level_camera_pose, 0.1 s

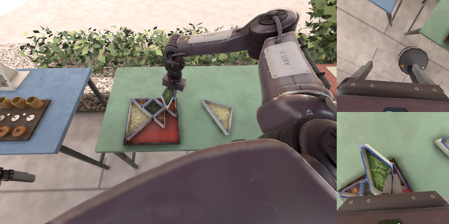R 30 574 474, 0 100 -1, 92 0 -40, 3. L -472 443 14, 0 100 0, 91 0 42, 110. Base. Head -25 58. Camera 677, 0 85 53, 100 0 0
R508643368500600499592500460003 L382611253500600500591500542110 B500500500 E500500

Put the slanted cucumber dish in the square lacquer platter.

R509643359500600500596501471000 E501500
